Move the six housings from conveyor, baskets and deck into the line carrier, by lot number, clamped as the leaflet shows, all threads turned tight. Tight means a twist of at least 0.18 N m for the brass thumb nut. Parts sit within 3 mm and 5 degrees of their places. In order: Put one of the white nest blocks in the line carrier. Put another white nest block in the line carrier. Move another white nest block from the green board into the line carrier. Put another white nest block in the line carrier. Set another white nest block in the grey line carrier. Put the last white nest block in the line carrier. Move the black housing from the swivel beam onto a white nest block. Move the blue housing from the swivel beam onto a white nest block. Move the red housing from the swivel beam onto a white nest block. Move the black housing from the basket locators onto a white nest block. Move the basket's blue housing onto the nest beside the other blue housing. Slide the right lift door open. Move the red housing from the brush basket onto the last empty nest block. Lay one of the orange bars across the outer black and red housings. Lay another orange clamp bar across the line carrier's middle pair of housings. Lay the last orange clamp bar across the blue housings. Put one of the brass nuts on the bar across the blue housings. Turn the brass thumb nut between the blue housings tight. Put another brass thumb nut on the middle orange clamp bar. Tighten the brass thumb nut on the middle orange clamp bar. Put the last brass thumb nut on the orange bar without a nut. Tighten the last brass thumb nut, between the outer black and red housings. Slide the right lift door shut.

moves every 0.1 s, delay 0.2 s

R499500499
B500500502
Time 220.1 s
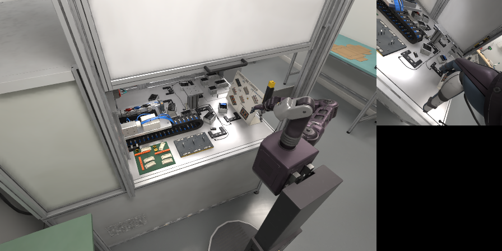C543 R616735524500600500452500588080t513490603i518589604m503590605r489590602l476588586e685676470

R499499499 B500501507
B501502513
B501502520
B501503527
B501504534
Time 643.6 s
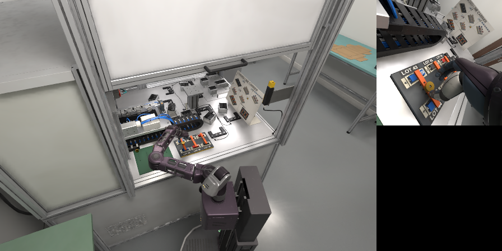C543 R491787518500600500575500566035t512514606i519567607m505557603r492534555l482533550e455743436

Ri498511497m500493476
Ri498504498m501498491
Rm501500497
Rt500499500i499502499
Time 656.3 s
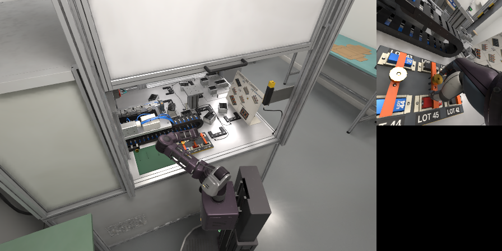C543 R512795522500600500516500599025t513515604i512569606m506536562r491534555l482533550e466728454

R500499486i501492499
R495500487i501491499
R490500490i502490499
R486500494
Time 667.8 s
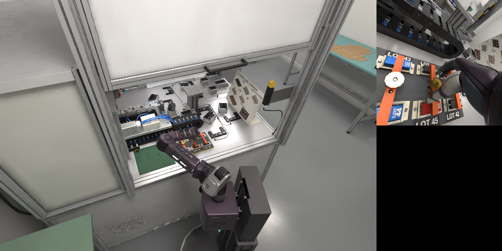C543 R511795525501600500516500599053t513505606i520570605m505570605r491534555l482533550e468726456

Rt500501500i500498500
Rt500503500i500496500m500495500
Rt500504500i500495500m500495500
Rt500505500m500495500
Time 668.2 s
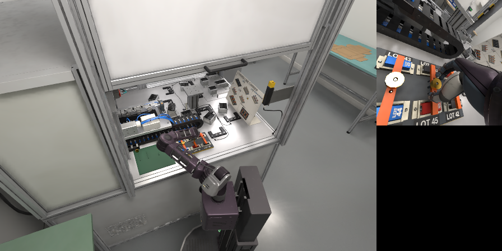C543 R511795525501600500516500599038t513511605i520562605m505563605r491534555l482533550e468726456

Rt500505500i500496500m500495500
Rt500505500i500495500m500495500
Rt500505500m500495500
Rt500505500i500495500m500500499
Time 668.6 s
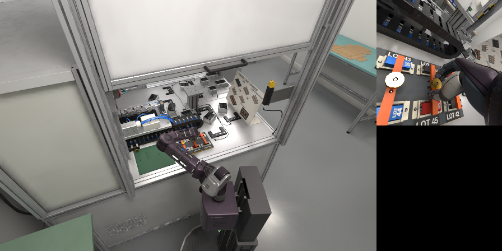C543 R511795525501600500516500599028t513516605i520557605m505557605r491534555l482533550e468726456

Rt500505500i500501500m500501500
Rt500505500i500501500
Rt500505500
Rt500505499i500496499m500497499
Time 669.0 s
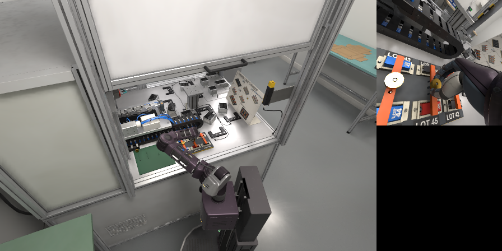C543 R511795525501600500516500599022t513521605i520556606m505557605r491534555l482533550e468726456

Rt501515495i499490497m500491496r500500498l501500498
Rt502524490i498485495m500487494
R500500499500501501500t503526489i498485495m499487494r500500497
R500499499500508501500t503526489i498485495m499487495l501500498
R500499499500515501500t504527489r500500498
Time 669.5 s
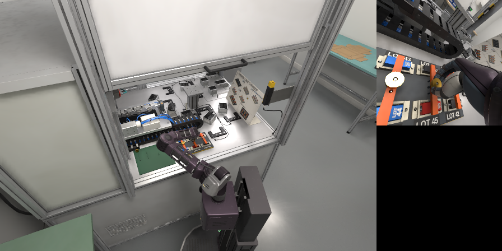C543 R511795525500600500517500599017t512525604i520555605m505555605r491534553l482533548e468726456

R500499499500519500500r500500498l501500498
R501499499500520500500r500500498l500500498
R500499499500520500500t507528488i497484495m500486494r500500498
R500499499500520500500t507529487r500500498l500500498
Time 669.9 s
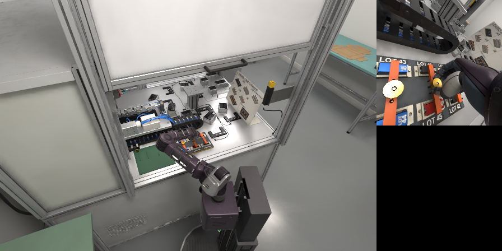C543 R511795525499600500540501592016t510525604i521554605m505554605r491534551l483533546e467724454

R500499499500520500500i497484494r500501498l500501498
R500499499500520500500t508529487r500501498
R500499499500520500500
R500499499500521500500
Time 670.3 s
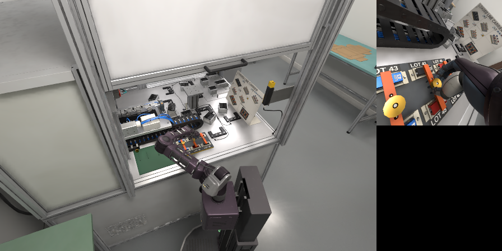C543 R511795525499600500560501580016t510525604i521554605m505555605r492534549l482533544e466726452

R500499499500521500500t509529487r500501499l500501499
R500499499500520500500
R500499499500520500500
R501499498501519500500t510529487r500501499l500501500e502514506
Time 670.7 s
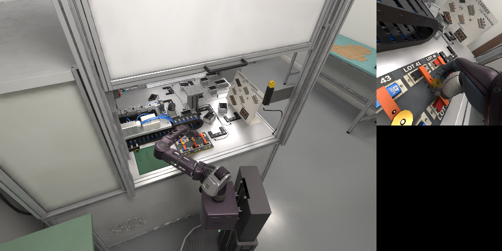C543 R511795525500600500580500560016t510525604i521553605m505555605r492535548l482534543e462738451

R501499498501513500500
hold
Rt511529487i496484494
hold
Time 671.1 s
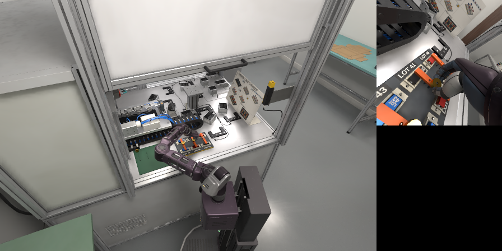C543 R511795525500600501591500542016t510525604i521554605m505555605r492536547l481535543e462744452

hold
Rt505516495i498491497m500493497
Rt498500500i501499500m500501500
Rt498498500i501502500m500503500
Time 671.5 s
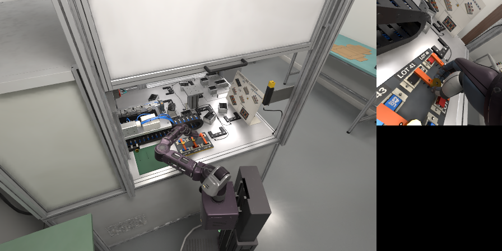C543 R511795525500600500591500542017t512525604i520554605m505554605r492536547l481535543e462744452

Rt499496500i501503500m500504500
Rt500492500i500507500m500508500r500500501l500500501
Rt501493500i499507499r500500503l501498504
Rt501495500i499504500m500503500r500499504l500499503
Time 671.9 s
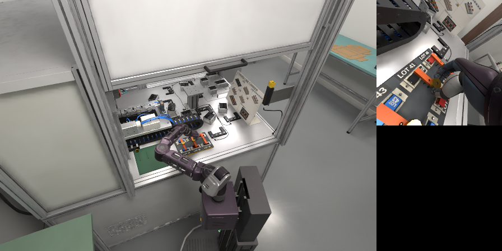C543 R511795525500600500591500541025t511520604i521558606m505559605r492536547l481535543e462744452

Rt501499500r500498506l501498504
R500499499500490500500l500500503
R500500500500473501500r500500503
R500499499500463501500r500500502l500500501
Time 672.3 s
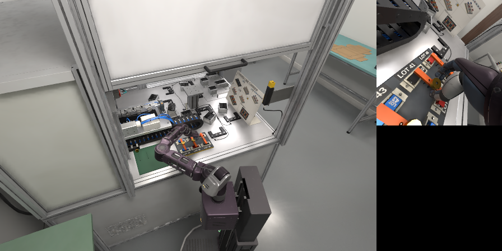C543 R511795525500600500589500546033t512516604i520562606m505562605r492534553l482533548e462743452

R501498499501463500500t501500500l500500501
R501499498501465499500
R501500498500466499500r500499501e516471510
R502500498499465499500e506500510
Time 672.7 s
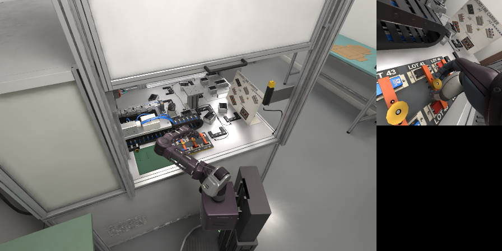C543 R510795525499600501556500583033t512516604i520562606m505562605r492534555l482534549e467724453

R501499500501466499500l501499501
R500499500501478500500
R500499500501491500500
hold
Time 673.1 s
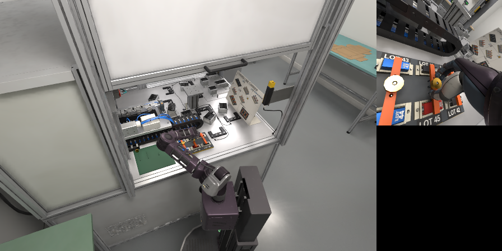C543 R511795525500600500518500598033t513516604i520562606m505562605r492533556l482533550e469725456

R500499499
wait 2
Rt500505500i500494500m500495500
hold
Rt500505500i500494500
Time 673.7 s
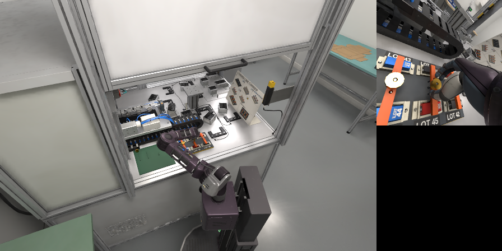C543 R511795525500600500516500599033t513516604i520562606m505562605r492533556l482533550e469725456

Rt500504500i500493500m500495500
Rt500504500i500494500m500495500
Rt500504500i499498499m500495500
Rt500507498i499495498m500497499r500500499
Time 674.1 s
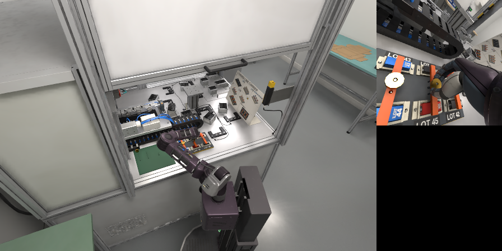C543 R511795525500600500516500599021t513522605i521555606m505556605r492533556l482533550e469725456

Rt502519494i498490496m500493496r500500498l500500498
Rt503526489i498485495m499489494r500500497
Rt502521493i498488497m500490496
R500499499500502500500i497488496r500500497l501500498
R500499499500509500500t502520493i497488496m500490496
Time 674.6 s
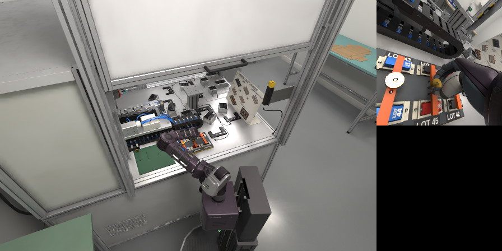C543 R511795525500600500516500599017t513524604i521553605m505555605r492533553l482533548e468725456

R500499499500515500500r500500498l501500498
R501499499500519500500r500500498l500500498
R501499499500520500500
R501499499500520500500t507524491i497487495m500488495r500500498l500500498
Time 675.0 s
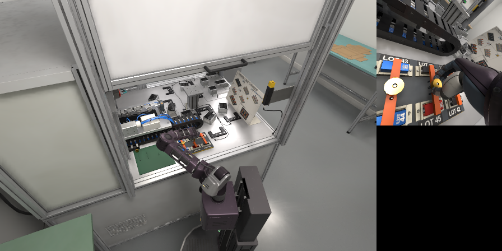C543 R510795525500600500533500594017t510524604i521553605m505555605r492533551l483533546e468723454

R501499498500520500500t508527489i497485494m500486494r500501498
R502499498500520500500t510529487i497484493m499485493l500501499
R501499498500521500500l500501499
R501499498500521500500t511529487i496484494r499501499
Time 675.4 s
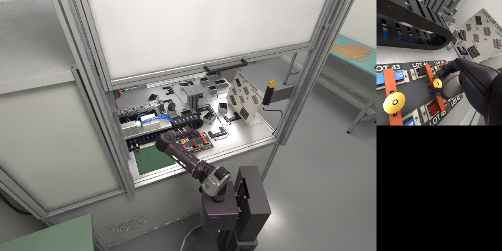C543 R510795525500600500555500584016t508525604i521552605m506555605r492534549l482533544e467723453

R501499499500521500500l500501499
R501499499500521500500
R501499498500519500500t512528487i497483493r500501499
R501499498500512500500
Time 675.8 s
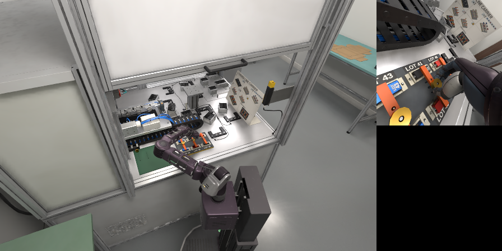C543 R510795526500600500576500565016t508525604i520553605m504555605r491535548l482534543e463735451

hold
Rt513528487r500501499l500501500
hold
Rt514529487i496482493
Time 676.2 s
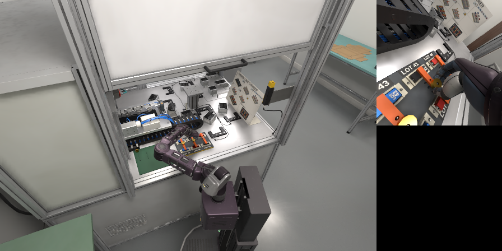C543 R510795525500600500584500554016t508525604i521553605m504555605r492536547l482535543e462741451

hold
hold
Rt510521492i498487495m500490496
Rt503506499i500496499m500497499
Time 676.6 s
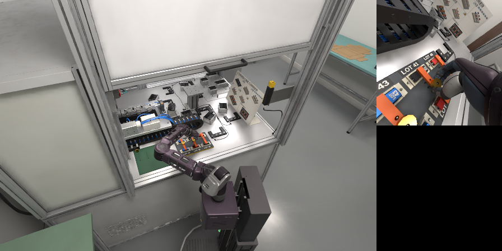C543 R511795525500600500584500554016t510525604i520553606m504554605r492536547l482535543e462741451

Rt499499500i500501500m500501500
Rt500497500i499503500m500504500
Rt500494500i500506500m500505500r500500501
Rt503491500i499509499m500509500l500500502
Rt503494500i499507499m501505500r500498505l500498504
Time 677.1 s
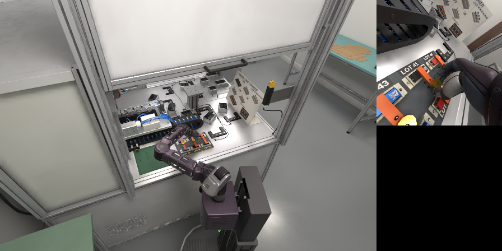C543 R511795525500600500584500554021t509522604i521556606m504557605r492536547l482535543e462741451

Rt503497500i499503499m501502500r500499504l501498505
R501499499500496501500r500498506l500499503e502492502
R500499499500483501500i500499500e503475499
R500499499501470500500i500499501l500500501
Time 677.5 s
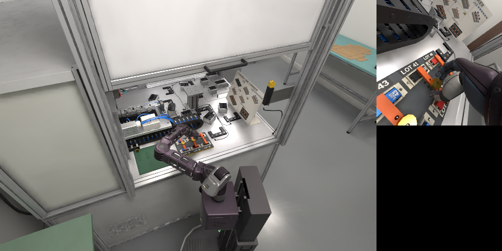C543 R510795525500600500584500554034t512516604i520563605m505563605r492535551l482534547e462740451

R500499499501466500500r500500502
R502499499501467500500t500501500l500500501
R502501498500468499500l500500501e519473512
R502501497499464499500
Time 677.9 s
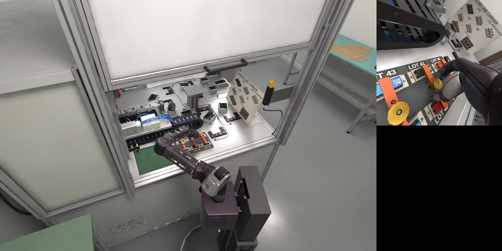C543 R510795525499600500562500579034t512516604i520562605m505562605r492534554l482534548e465726452

R500499499501469499500l501499501
R500498501502482500500
hold
R501499499500499500500
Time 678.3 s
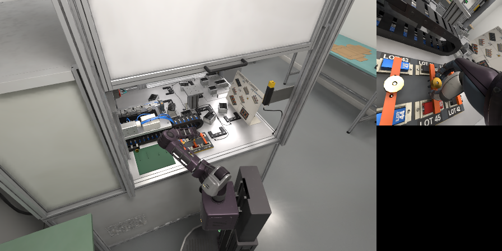C543 R511795525500600500521500598033t512517604i520562606m505562605r492534555l482533549e470721456

R500499499
hold
hold
Rt500504501i500494500m500496501
hold
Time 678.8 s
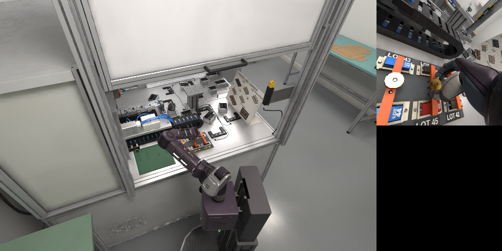C543 R511795525500600500516500599033t512517604i520562606m505562605r492534555l482533550e470722457

Rt500504500i500494499m500495500
Rt500506500i500494500m500494500
Rt500506500i500494500m500494500
Rt501500500m500495500
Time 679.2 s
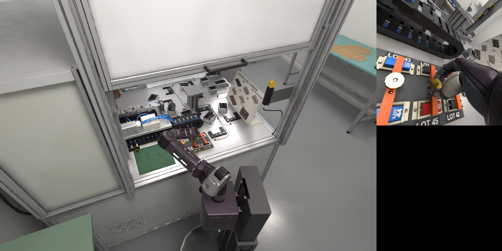C543 R511795525500600500516500599023t512520605i520556605m505558606r492534555l482533550e470722457

Rt501506499i500497499m500497499
Rt502518494i499491497m500492496r500500498l500500499
Rt503529489i498487495m499488494l500500498
Rt503532486i497485494m499486493r500500497
R501499499500501500500i497484494m499485493l501500498
R501499499500508500500r500500498l501501498
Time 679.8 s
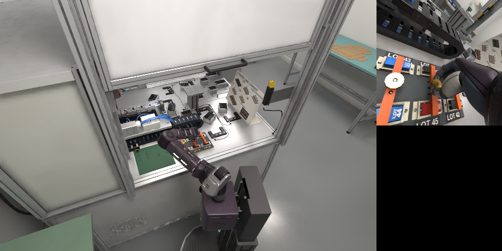C543 R511795525500600500516500599017t514524604i520553606m505554605r492534554l482533548e470722457

R501499499500515500500t502530487r500500498
R501499498500519500500r500500498l500500498
R501499498500520500500
R502499498500520500500m501484493r500500498l500500498
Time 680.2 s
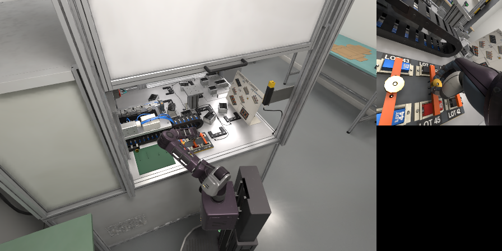C543 R510795525500600500529500596016t512524604i520552605m504554605r492534551l483534546e470719455

R502499498500520500500
R502499498500521500500
R502499498500521500500t509529487m498482491r500501498l500501499
R502499498499521500500
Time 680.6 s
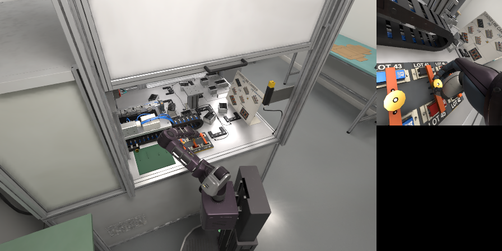C543 R510795526499600501554500584015t508525604i521550605m507555606r492533549l482534544e468721453

R503499497499520500500t513529487m497481491
R503499497499521500500
R503499496500520500500
R503499496500514500500t515529487i497489495r499501499l500501499
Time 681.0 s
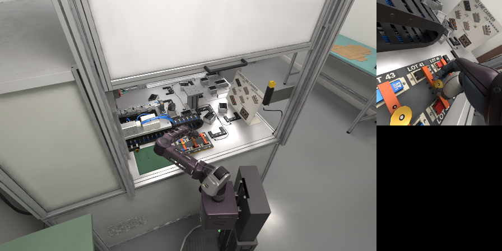C543 R510795526500600501575500566014t506525603i520549605m506556606r492534548l482534543e463735451

hold
hold
hold
Rt514530486m499480490r500501500
